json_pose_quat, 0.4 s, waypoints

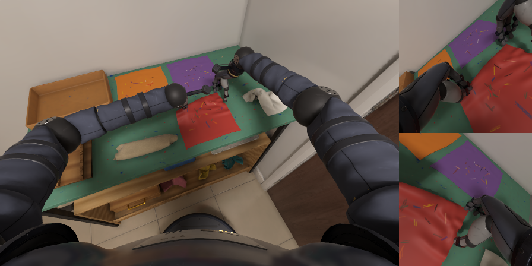R 698 -96 818, -24 0 -97, 87 44 -22, 75, tips 15 3 124, 21 90 125, 4 97 125, -13 91 122, -28 93 108. L 608 65 834, 7 -9 -99, -98 -21 -5, 0, tips 12 -44 123, 22 -47 125, 4 -56 124, -12 -47 122, -28 -50 110. Base. Head 0 58. Camera 119 0 1403, 53 0 -85, 0 -100 0
{"right": {"position": [0.698, -0.096, 0.818], "rotation": [0.103, -0.525, -0.842, 0.065], "gripper": 0.075, "thumb": [0.015, 0.003, 0.124], "index": [0.021, 0.090, 0.125], "middle": [0.004, 0.097, 0.125], "ring": [-0.013, 0.091, 0.122], "little": [-0.028, 0.093, 0.108]}, "left": {"position": [0.608, 0.065, 0.834], "rotation": [0.011, 0.775, -0.630, 0.054], "gripper": 0.000, "thumb": [0.012, -0.044, 0.123], "index": [0.022, -0.047, 0.125], "middle": [0.004, -0.056, 0.124], "ring": [-0.012, -0.047, 0.122], "little": [-0.028, -0.050, 0.110]}, "base": [0.000, 0.000, 0.000], "head": [0.001, 1.014]}

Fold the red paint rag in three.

{"right": {"position": [0.682, -0.095, 0.821], "rotation": [0.086, -0.522, -0.847, 0.045], "gripper": 0.072, "middle": [0.004, 0.090, 0.125], "ring": [-0.012, 0.090, 0.122], "little": [-0.027, 0.092, 0.108]}, "left": {"position": [0.606, 0.064, 0.832], "rotation": [0.009, 0.772, -0.634, 0.057], "thumb": [0.016, -0.053, 0.120], "index": [0.020, -0.041, 0.122]}, "head": [0.003, 1.013]}
